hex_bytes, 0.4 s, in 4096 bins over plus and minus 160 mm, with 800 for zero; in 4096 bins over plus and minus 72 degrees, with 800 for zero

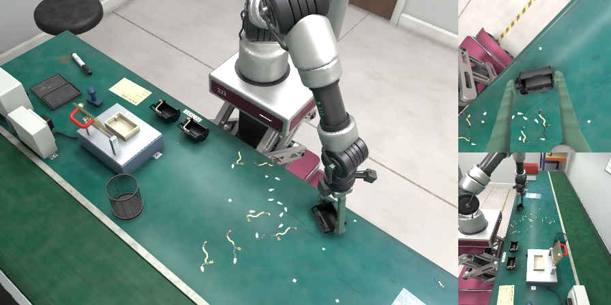R 286 950 563, 10 99 5, 33 1 -94, 83. Camera 982, 2 78 63, 100 -2 0

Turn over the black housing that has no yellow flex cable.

8107F279180080080045B
